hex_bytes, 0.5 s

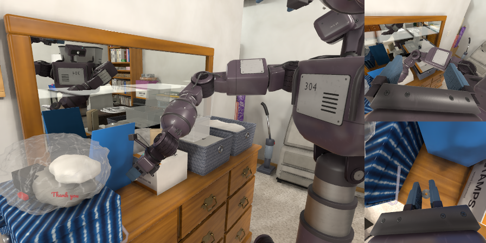R -174 376 713, -70 71 8, 13 1 99, 19. L 252 -192 635, -29 11 95, 95 11 28, 94. Camera 518, 0 24 97, 100 -2 0

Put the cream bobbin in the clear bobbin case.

A30B413925C878CA0FFFF800800800800800800000
